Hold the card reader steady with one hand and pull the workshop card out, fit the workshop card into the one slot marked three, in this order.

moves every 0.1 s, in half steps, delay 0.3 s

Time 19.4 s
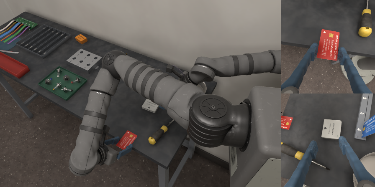C549 R511704406444582512521501598056e630644393 L466720364538572558583500445053e469635394

L529446563526538529500
L529446573535554540500
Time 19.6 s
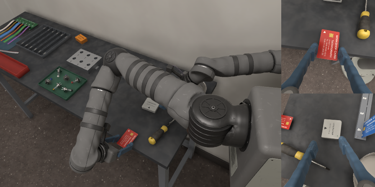C549 R510704406444582512521501598056e630644393 L467717366538572558582502443053e471633396

L527448579544566549500
L524454579547572554500
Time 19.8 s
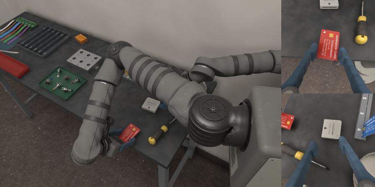C549 R511704406444582512521501598056e630644393 L469712370538572558577510437053e474629399

L522460575550572556500
L521466572549570558500
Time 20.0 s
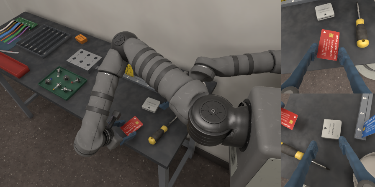C549 R511704406444582512521501598056e630644393 L472707377539571559562528427053e479622403

L521470570549570558500
L521474570550570561500e531434495
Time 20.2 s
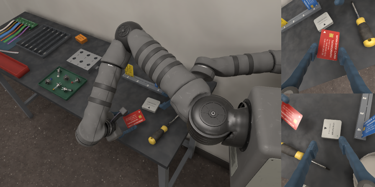C549 R511704406444582512521501598056e630644393 L474703384540569560537548421053e483614405

L518478570550568561500e527438493
L518482570551566562500
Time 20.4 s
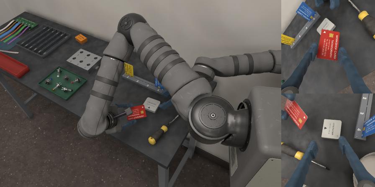C549 R511704406444582512521501598056e630644393 L476700391541567562509564424053e486608405

L520486571551566562500
L521488572551566562500
